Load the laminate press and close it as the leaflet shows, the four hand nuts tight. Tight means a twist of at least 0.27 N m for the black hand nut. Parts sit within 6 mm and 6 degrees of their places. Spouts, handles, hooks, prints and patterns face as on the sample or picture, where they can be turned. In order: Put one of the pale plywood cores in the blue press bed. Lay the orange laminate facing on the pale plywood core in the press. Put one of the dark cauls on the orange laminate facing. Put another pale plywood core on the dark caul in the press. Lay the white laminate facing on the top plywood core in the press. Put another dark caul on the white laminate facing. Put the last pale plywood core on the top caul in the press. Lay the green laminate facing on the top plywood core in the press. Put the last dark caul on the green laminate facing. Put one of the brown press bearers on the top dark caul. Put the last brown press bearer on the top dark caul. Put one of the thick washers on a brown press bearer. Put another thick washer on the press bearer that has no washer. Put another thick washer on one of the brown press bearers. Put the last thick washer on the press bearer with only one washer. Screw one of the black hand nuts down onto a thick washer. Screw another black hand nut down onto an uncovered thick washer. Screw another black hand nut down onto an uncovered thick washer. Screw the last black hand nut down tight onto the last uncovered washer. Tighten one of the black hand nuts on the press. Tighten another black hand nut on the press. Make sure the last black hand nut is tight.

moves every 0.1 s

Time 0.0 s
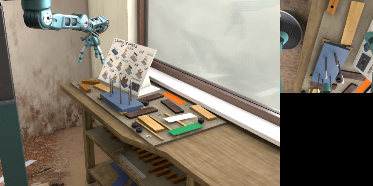C522 R426665808500600500594500535148t500416653i573542653m427542653e416596754

hold
hold
R501501500500502499500
R503504500499505497500
R505507500498507495500
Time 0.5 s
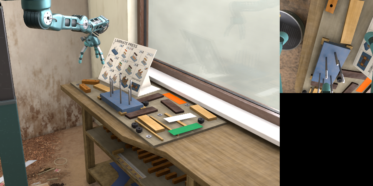C522 R427666807502600499595499532148t500416653i573542653m427542653e416598754

R507508501498510493500
R508509501498514491500
R508510500498517490500
R508511498499520489500
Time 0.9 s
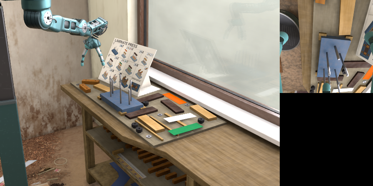C522 R430669808513599494598487514148t500416653i573542653m427542653e414604753

R507511496499523489500
R505511494500525489500
R502509493501527490500
R498509491502530491500
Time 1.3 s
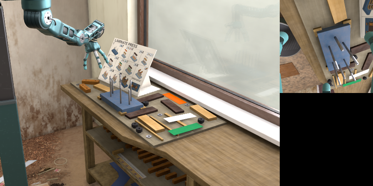C522 R433674805525596487594472478148t500416653i573542653m427542653e410617748

R495508489503532492500
R491507487505532494500
R488506486506532497500
R485504485507531499500
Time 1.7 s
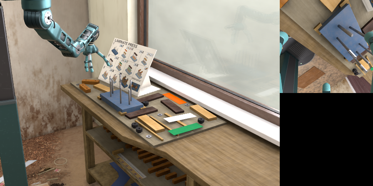C522 R430677800526595480571468437148t500416653i573542653m427542653e405631740

R483503486508531500500
R481501487509529502500
R480499487510527504500
R481498488510525505500
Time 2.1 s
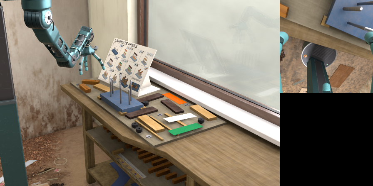C522 R421677794515598484538480410148t500416653i573542653m427542653e400642729

R482497490509522505500
R484496492508519505500
R486496493508516505500
R489496494507512505500
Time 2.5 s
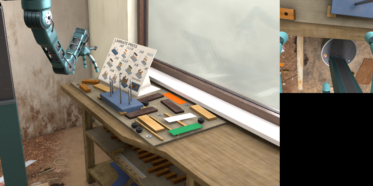C522 R414676791505600495510494401148t500416653i573542653m427542653e396649721

R491497496505509504500
R494497498503506503500
R497499499
hold
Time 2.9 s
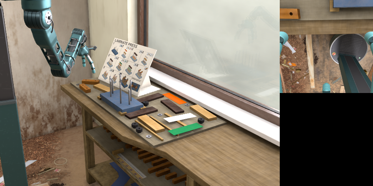C522 R411675790500600500501500400148t500416653i573542653m427542653e395651718

R500500500500500500500
hold
hold
B503500498
B511500489
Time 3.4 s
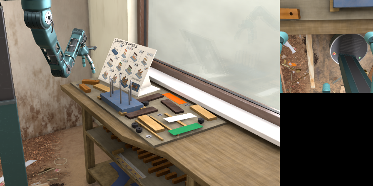C522 R412675790500600500501500400148t500416653i573542653m427542653e395651718

B525499476
R504501500 B538499463
B550498455
R507502500 B558497447
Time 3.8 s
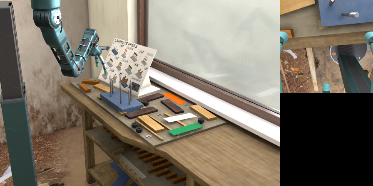C522 R436675789500600500492500400148t500416653i573542653m427542653e413651719

B562497442
B562497442
B560497444
B555497449
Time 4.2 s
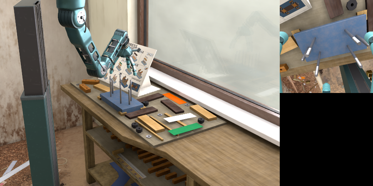C522 R482675782500600500475500403148t500416653i573542653m427542653e446651717

B546498458
B534499469
B521499481
R495498501 B508500495
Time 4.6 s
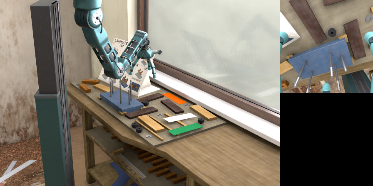C522 R508675774499600500465500406148t500416653i573542653m427542653e465651713

R494498501 B500500509
B498500523
R497500501 B499500537
B500500550
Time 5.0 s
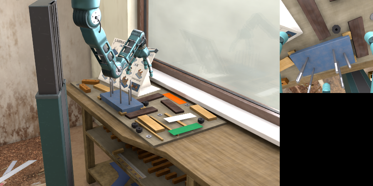C522 R500675779500600500471500404148t500416653i573542653m427542653e463651716

R502501501 B501500561
B501500568
B500499573
B500499575
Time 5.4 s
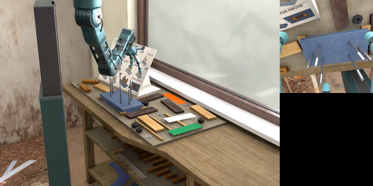C522 R480675794500600500490500401148t500416653i573542653m427542653e455651724

R498499500 B500500575
B500499572
B500500566
B500500558
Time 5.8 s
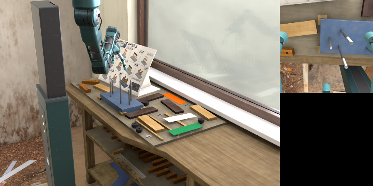C522 R455675804500600500511500401148t500416653i573542653m427542653e445651731

R501500499 B500500547
B500500533
B500500519
hold
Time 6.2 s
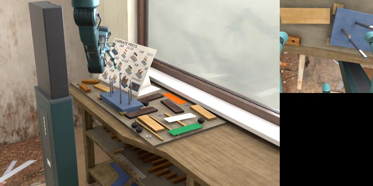C522 R441675807500600500522500402148t500416653i573542653m427542653e440651733

R502500500
hold
hold
hold
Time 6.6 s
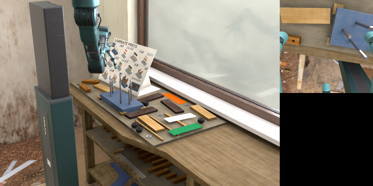C522 R442675807500600500522500402148t500416653i573542653m427542653e440651733

R500503511t500502500i499499500m501499500
R501508523t500507500i494497500m506497500
R502515536t500512500i490494500m510494500
R502521545500501500500t500511500i490494500m510494500
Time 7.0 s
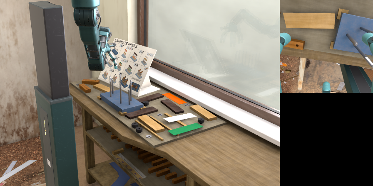C522 R442678816500600500522500402138t500423653i567539653m433539653e440647739

R502527547t500509500i491495500m509495500
R502531543t500506500i491495500m509495500
R501532532t500504500i491495500m509495500
R501529520t500505500i491495500m509495500
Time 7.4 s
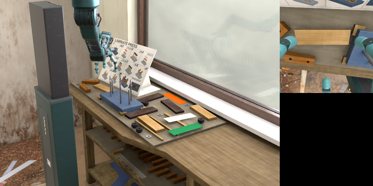C522 R443691833500600498521499402114t500433653i556532653m444532653e441638751

R501522509t500506500i492495500m508495500
R501514503t500508500i497498500m503498500
R500507501501501500500t500508500i496498500m504498500
R500503500t500499500i496498500m504498500
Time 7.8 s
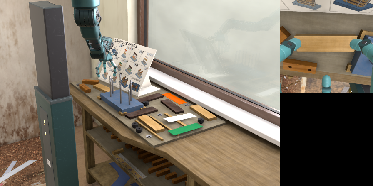C522 R443698836500600499520499402099t500441653i549529653m451529653e441636753

Rt500510500i481489498m519489498
Rt500501500i499500500m501500500
Rt500504500
R500505500e500506500
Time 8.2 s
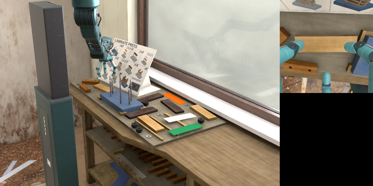C522 R443698836500600500520500402086t500445653i543525653m457525653e441636753

R500513500e500514500
R500521500e500521500
R500524500e500523500
R500525500e500523500
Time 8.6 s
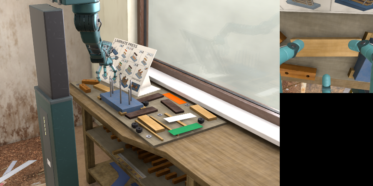C522 R443706836500600500520500402092t500445653i547527653m453527653e441643753

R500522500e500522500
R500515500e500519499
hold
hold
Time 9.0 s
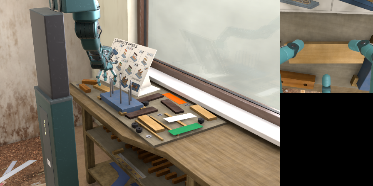C522 R443713836500600500520500402092t500445653i547527653m453527653e441651753

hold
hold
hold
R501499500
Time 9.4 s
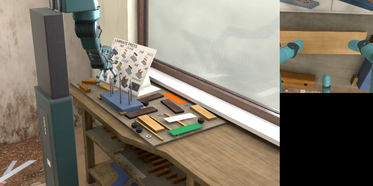C522 R443712836500600500520500402092t500445653i547527653m453527653e441651753

R502491502
R504482505
R507479510
R509481514500501500500
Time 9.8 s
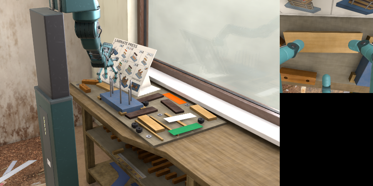C522 R445706838500600500520500402092t500445653i547527653m453527653e442648755

R508487513
R506492509500501500500
R503496505
hold
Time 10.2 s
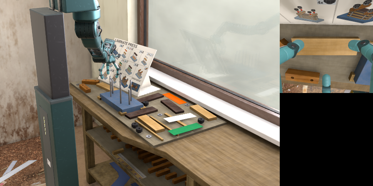C522 R447703842500600500519500402092t500445653i547527653m453527653e443643759

R500500500
hold
hold
hold
R500502500
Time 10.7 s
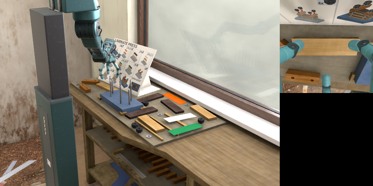C522 R447703842500600500519500402092t500445653i547527653m453527653e443643759

R500509500e500509500
R500517500e500518500
R500522499e500524499
R500519500e500521500
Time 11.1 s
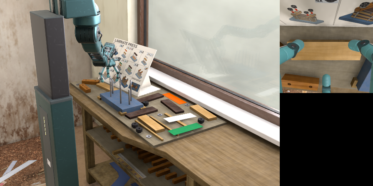C522 R447710842500600500519500402092t500445653i547527653m453527653e443649759

R500514500e500515500
hold
hold
hold
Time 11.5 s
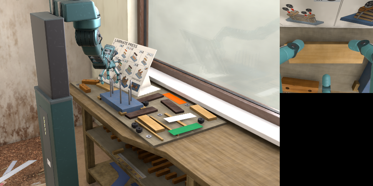C522 R447712842500600500519500402092t500445653i547527653m453527653e443653759

hold
R500512501
R500522501
R500521500
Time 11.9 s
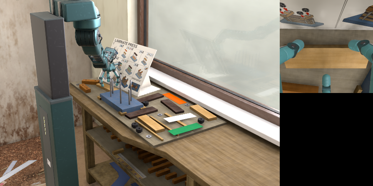C522 R447718842500600500519500402092t500445653i547527653m453527653e443652760

R500515500
R500512500
R500511500
R500507501
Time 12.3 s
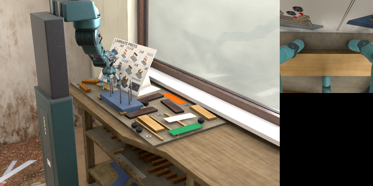C522 R447723842500600500519500402092t500445653i547527653m453527653e443650761

hold
hold
Rt500502500i498499500m502499500
Rt500508500i493496500m507496500
Rt500511500i490494500m510494500
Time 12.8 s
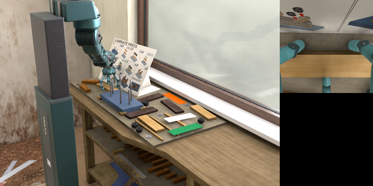C522 R447723843500600500519500402089t500447653i545526653m455526653e443650762

Rt500511500i490494500m510494500
Rt500512500i490494500m510494500
Rt500502499i498499499m503498499
Rt500504498i493496498m510494498
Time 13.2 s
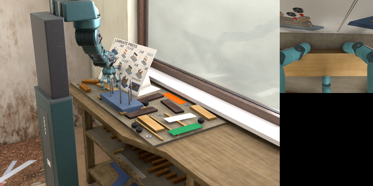C522 R447723843500600500519500402074t500457653i538522653m459524653e443650762

Rt500507498i489494497m516491496
Rt500510498i487493497m518489496
Ri488494497
Ri489494497m516491496
Rt500508498
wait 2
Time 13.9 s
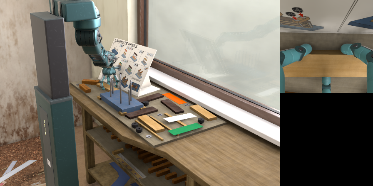C522 R447723843500600500519500402068t500460652i534520651m458524653e444650762

R500495499e500496499
R500486499e500488499
R500479500e500480500
R500478500e500478500
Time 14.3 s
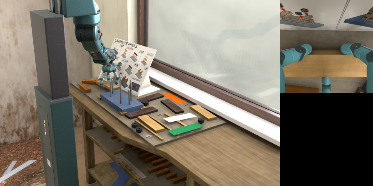C522 R447717843500600500519500402068t500460652i534520651m458524653e443645761

R500482500e500481500
R500490500e500489500
Re500497500
hold
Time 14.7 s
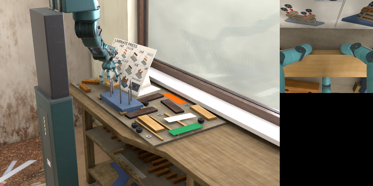C522 R447714843500600500519500402068t500461652i534520651m458524653e443640761

R501499500
hold
hold
R500491499
R500481499
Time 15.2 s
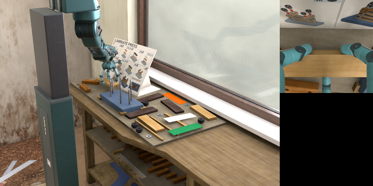C522 R447712842500600500519500402068t500461652i534519651m458524653e444641761

R502467495500501500500
R504456490500502500500
R507452482500503500500
R509453476500503500500
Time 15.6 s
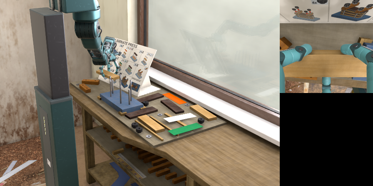C522 R449696839500600501516501401068t500461652i534519651m458524653e444647756

R512458469499504500500
R514463465499504500500
R515469461499504500500
R517474458499505500500
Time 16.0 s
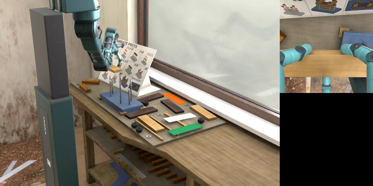C522 R454680824500600501511501401068t500461652i534519651m458524653e446654749

R518480455499505500500
R519485453499504500500
R519492451
R520497451498502500500
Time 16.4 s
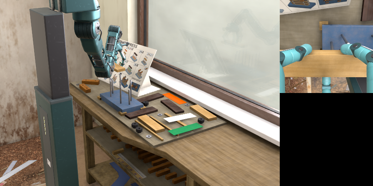C522 R462673805500600501505501400068t500461652i534519651m458524653e449661739

R520502451
R520504451
R517506456
R514507465
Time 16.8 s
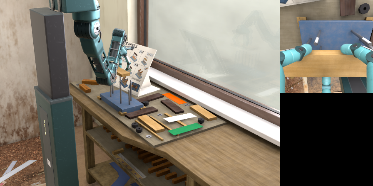C522 R470675784500600500503500400068t500461652i534519651m458524653e452667727

R510507476
R506507486
R503505494
hold
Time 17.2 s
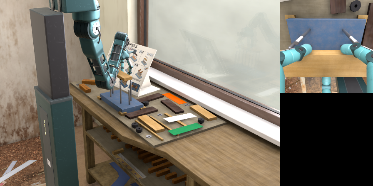C522 R473677777500600500504500400068t500461652i534519651m458524653e452669722

R500500500
hold
hold
R500502501
R500505501
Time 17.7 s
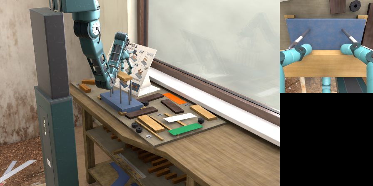C522 R473678777500600500504500400068t500461652i534519651m458524653e452669721

R500506501
R500506500501501500500
R500508500
R500511500
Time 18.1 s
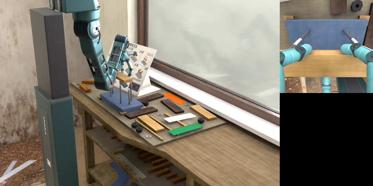C522 R473681778500600500503500400068t500461652i534519651m458524653e451670719

R500518500
R500527500
R500533500
R500535500
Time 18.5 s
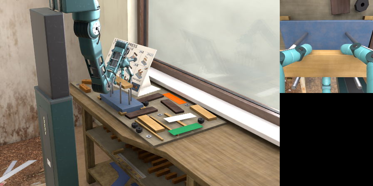C522 R473692778500600500503500400068t500461652i534519651m458524653e448673713

R500535499
R500534499
R500534500
R500534500
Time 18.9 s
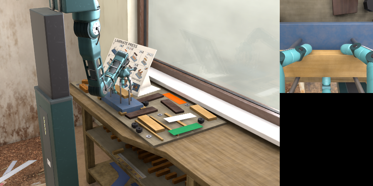C522 R473707778500600500503500400068t500461652i534519651m458524653e444675707

R499527500
R500517500
R500507500
hold
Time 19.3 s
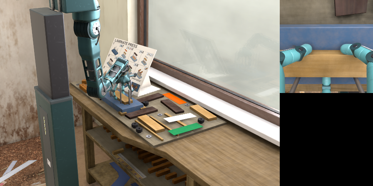C522 R473715778500600500503500400068t500461652i534519651m458524652e443675704

hold
Rt500506499i492495498
Rt500501500i497498500m511494499
Rt500493501i505503501m503498500
Rt500490501i509505501m499501500
Rt500489500i510506500
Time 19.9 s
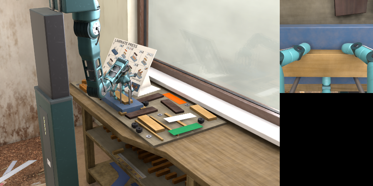C522 R473715778500600500503500400075t500455653i537521652m458524652e443675704

Rt500492500i509505500m498501500
Rt500497500i507504500
hold
Rt500501500
